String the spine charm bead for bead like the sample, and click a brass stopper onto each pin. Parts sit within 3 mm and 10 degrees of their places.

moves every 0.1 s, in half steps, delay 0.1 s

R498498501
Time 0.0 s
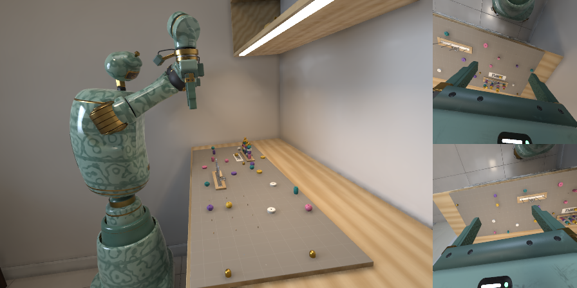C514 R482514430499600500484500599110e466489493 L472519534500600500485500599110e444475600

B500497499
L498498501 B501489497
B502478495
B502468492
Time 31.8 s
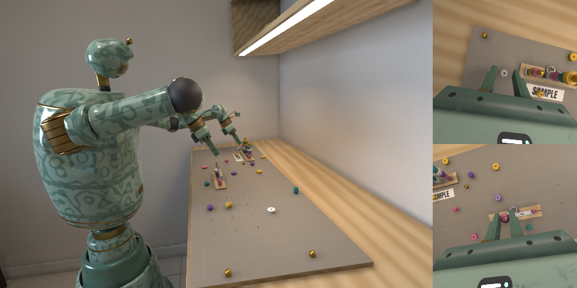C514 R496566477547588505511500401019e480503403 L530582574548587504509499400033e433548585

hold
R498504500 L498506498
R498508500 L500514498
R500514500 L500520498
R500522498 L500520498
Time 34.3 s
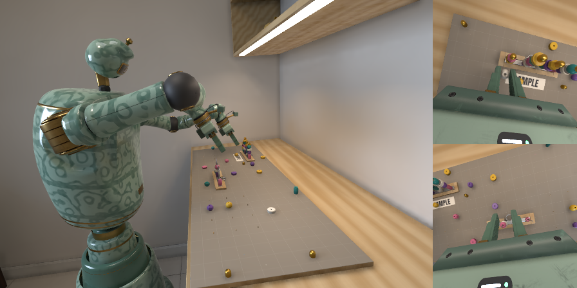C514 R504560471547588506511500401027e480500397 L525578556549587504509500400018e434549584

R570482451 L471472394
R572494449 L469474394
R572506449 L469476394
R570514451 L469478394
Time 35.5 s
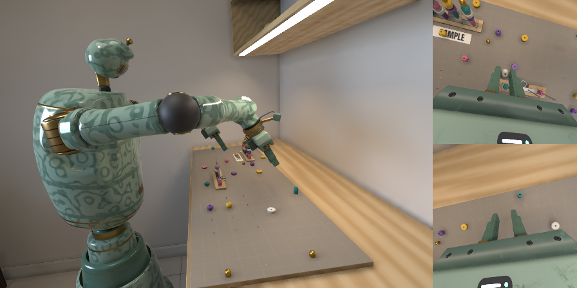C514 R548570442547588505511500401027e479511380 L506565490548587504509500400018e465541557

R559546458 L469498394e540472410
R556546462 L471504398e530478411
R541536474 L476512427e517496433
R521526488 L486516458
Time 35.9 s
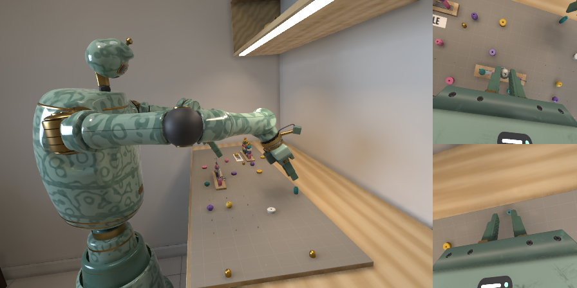C514 R561580433547588505511500401027e480519382 L499566468548588505509500400018e474535538

R508512499 L494512485
R502502500
hold
hold
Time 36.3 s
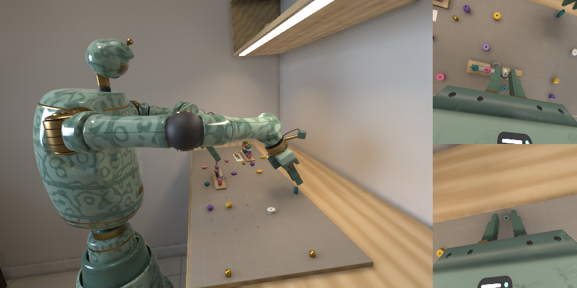C514 R563582432547588506511500401027e481522384 L498568465548588504509500400018e475536533

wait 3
L498500502
hold
hold
L500498500
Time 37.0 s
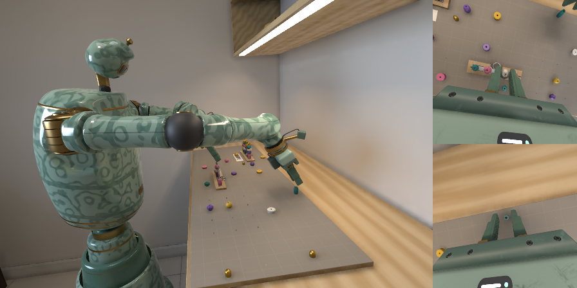C514 R562582432547588506511500401027e481522384 L498568465548588504509500400018e474536533

hold
R500502502 L500502500
R500508502 L498506500
R498512500 L498512500
R498514500 L498516500
R498514500 L498530500
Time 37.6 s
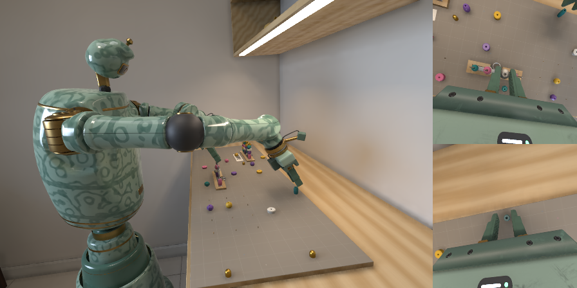C514 R563584432547588506511500401027e481523384 L498569465548588504509500400018e474537533

R498512500 L498552500
R500512500500502500500 L498568500e478566500
R500514500 L498572500e474568499
R498516500 L498558500500502498500e478554502
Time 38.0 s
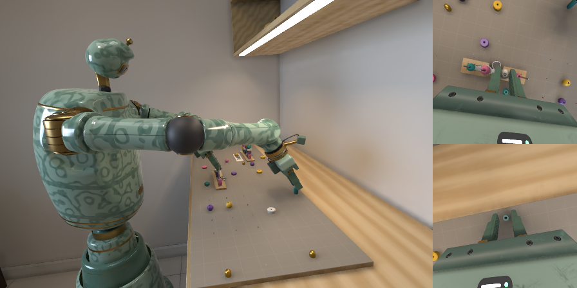C514 R563587432547588505510500401027e481525384 L498579465548588504509500400018e471546534

R498520500 L498536502e486532500
R498518500 L498516500
L498506500
hold
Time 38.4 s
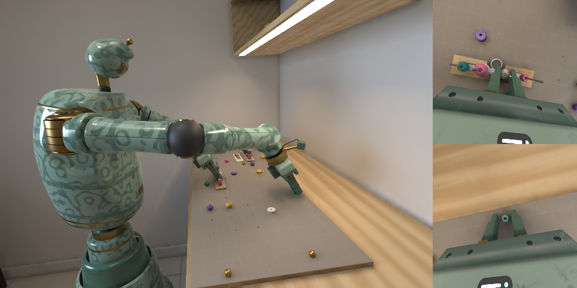C514 R562591432547588505510501401027e481527385 L498588465548587504508500400018e468554534

hold
R500498500500500500483 L500498500500500500510
L500498500500500500508
hold
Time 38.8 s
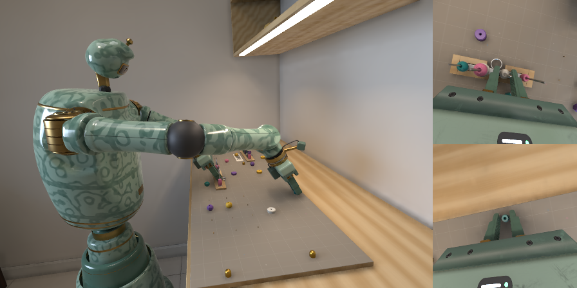C514 R562591432547588505510500401015e481527385 L498589465548587504508500400028e468554534

hold
R498492500 L488490499
R498478500500500500495 L472476499
R489468505 L456454501500498500500
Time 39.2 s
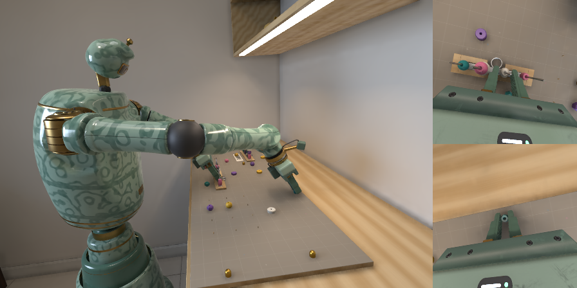C514 R562590432547588505510500401015e481527385 L497587465548588504508500400026e468554534

R472466513 L445432506500494500500
R453468523 L455420521500490500500e533384510
R442468530 L484416540502490500500e521378528
R434472533 L518424556502490502507
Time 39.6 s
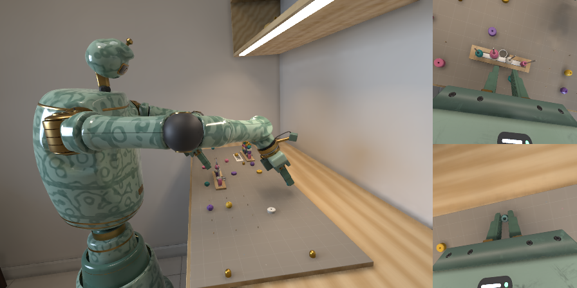C514 R556583436548588505510500401015e480522382 L488573468549587505512499401026e474538535

R432474537 L548440563500488502500
R432476537 L567458566500488502500
R432476537 L578474565500490500500
R432478537 L584486561500490500500e482530536
